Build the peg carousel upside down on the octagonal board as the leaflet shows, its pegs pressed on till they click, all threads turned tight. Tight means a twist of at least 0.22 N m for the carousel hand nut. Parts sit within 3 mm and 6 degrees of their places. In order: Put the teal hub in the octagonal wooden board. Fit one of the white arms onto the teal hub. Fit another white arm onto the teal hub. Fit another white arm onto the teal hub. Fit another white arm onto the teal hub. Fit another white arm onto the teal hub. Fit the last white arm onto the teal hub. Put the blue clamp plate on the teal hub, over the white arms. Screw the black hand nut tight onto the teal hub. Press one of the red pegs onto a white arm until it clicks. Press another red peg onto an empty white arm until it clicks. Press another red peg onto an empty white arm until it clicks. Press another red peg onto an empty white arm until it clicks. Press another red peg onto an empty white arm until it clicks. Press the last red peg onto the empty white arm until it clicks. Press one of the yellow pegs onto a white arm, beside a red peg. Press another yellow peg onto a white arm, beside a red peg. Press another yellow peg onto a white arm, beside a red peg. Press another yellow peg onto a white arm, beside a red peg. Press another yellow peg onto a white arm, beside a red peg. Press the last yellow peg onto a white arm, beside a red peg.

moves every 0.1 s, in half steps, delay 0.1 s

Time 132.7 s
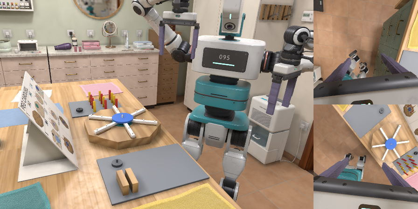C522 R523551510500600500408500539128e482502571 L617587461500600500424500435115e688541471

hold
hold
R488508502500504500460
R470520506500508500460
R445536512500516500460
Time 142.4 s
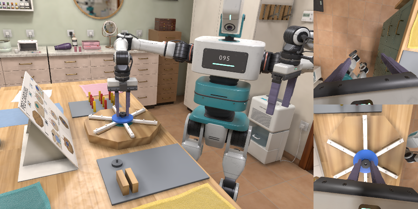C522 R465623510500600499599500514033e458550585 L616587461500600500424500435115e687541471

R498502501501612502500
R500500500501612502500
R500500500501612502500
R500500500501612502500
R500502500500614500500
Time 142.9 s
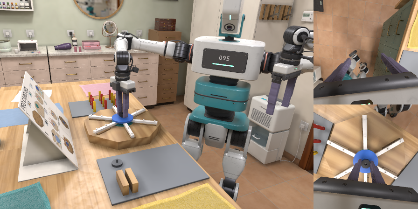C522 R465623510500600499562500421033e458549585 L616587461500600500424500435115e687541471

R500502500500614500500e501490497
R500502500500612500500
R500502500500612500500
R500502500500612500500
R500502500500610500500
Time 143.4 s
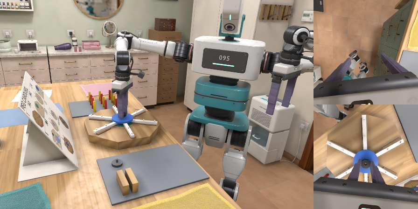C522 R465623510499600500461499408033e458548585 L616587461500600500424500435115e687541471

R500502500500602500500
R500502500500586500500e501492497
R500502500500550500500
hold
hold
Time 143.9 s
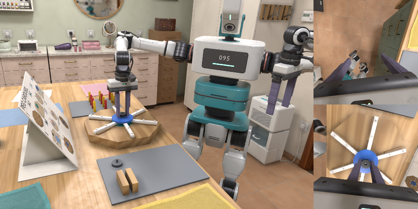C522 R465623510499600500410499455033e458547584 L616587461500600500424500435115e687541471

hold
R501502502500500500516
hold
hold
R500500500
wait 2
R500500500500480500500
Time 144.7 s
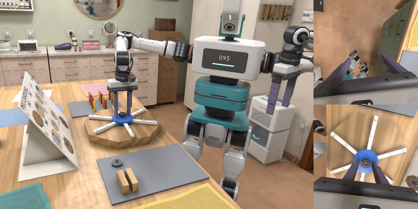C522 R465623510499600500410499456049e458547584 L616587461500600500424500435115e687541471

R500500500500444500500
R500500500500412500500
R500500500500394500500
R500500500502384499500
R500500500502380499500e500498500
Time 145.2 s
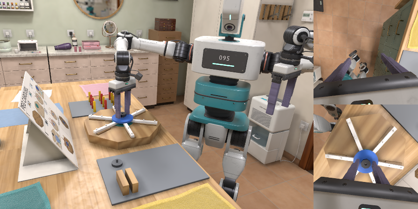C522 R465623510499600500450500414049e458548584 L616587461500600500424500435115e687541471

R500500500500380500500
R500500500500382500500
R500500500500382500500
R500500500500380500500e501496502
R500500500502380499500
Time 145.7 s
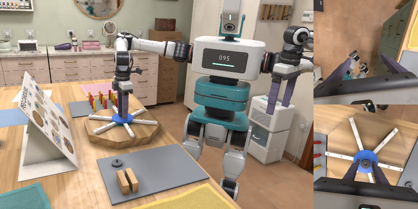C522 R465623510499600500556500417049e458549584 L616587461500600500424500435115e687541471

R500500500502380499500
R500502500500380500500
R500500500500382500500
R500500500500382500500e501496502
R500500500502380499500
